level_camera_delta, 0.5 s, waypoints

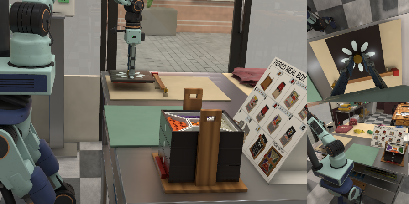R -72 495 2175, 0 100 1, -17 -1 99, 31. Base. Camera 578, 1 28 96, 100 -5 0

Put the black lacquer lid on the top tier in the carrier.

R510452321499538499487 B500500500
